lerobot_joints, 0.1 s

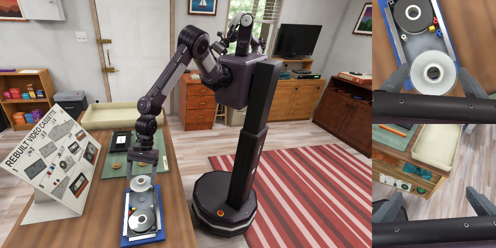R joints 130 68 -65 146 -65 32 -63, 324 -47 387, 40 59 -71, 92 -28 29, 110. L joints 14 135 -87 105 -28 5 20, 46 741 81, -22 38 -90, 86 50 0, 85. Torso joints 728. Base. Camera -420 1036 642, 56 -66 -50, -75 -66 4
{"right_j1.pos": 129.5, "right_j2.pos": 68.0, "right_j3.pos": -64.7, "right_j4.pos": 146.1, "right_j5.pos": -64.7, "right_j6.pos": 32.5, "right_j7.pos": -62.6, "right_grip.pos": 100, "left_j1.pos": 13.6, "left_j2.pos": 135.5, "left_j3.pos": -86.7, "left_j4.pos": 104.6, "left_j5.pos": -27.8, "left_j6.pos": 5.3, "left_j7.pos": 20.4, "left_grip.pos": 77, "t1.pos": 728.3, "forward.pos": 0.0, "left.pos": 0.0, "turn_left.pos": 0.0}

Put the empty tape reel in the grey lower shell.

{"right_j1.pos": 129.5, "right_j2.pos": 68.0, "right_j3.pos": -64.7, "right_j4.pos": 146.1, "right_j5.pos": -64.7, "right_j6.pos": 32.5, "right_j7.pos": -62.6, "right_grip.pos": 100, "left_j1.pos": 14.3, "left_j2.pos": 132.9, "left_j3.pos": -90.3, "left_j4.pos": 99.3, "left_j5.pos": -26.5, "left_j6.pos": 7.7, "left_j7.pos": 20.7, "left_grip.pos": 69, "t1.pos": 728.3, "forward.pos": 0.0, "left.pos": 0.0, "turn_left.pos": 0.0}
